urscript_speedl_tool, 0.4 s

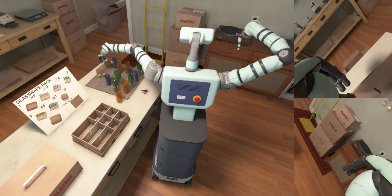R 658 614 1137, 0 100 0, 15 0 99, 81, tips 13 -10 103, 18 89 104, 3 90 105. L -429 882 1354, 0 100 0, 89 0 -46, 14, tips 13 -26 104, 18 -53 105, 4 -52 105. Base. Camera 1768, -1 71 70, 100 1 0

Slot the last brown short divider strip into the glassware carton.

speedl(in_tool([0.000, 0.000, 0.000, 0.00, 0.00, 0.00]), a=5) # right
rq_move(0) # right
set_thumb([0.000, 0.000, 0.000]) # right
set_index([0.000, 0.000, 0.000]) # right
set_middle([0.000, 0.000, 0.000]) # right
speedl(in_tool([0.001, 0.001, 0.052, 0.00, 0.00, 0.00]), a=5) # left
rq_move(253) # left
set_thumb([0.000, -0.018, 0.000]) # left
set_index([0.000, 0.020, 0.001]) # left
set_middle([0.000, 0.019, 0.001]) # left
set_base([0.000, 0.000, 0.000])
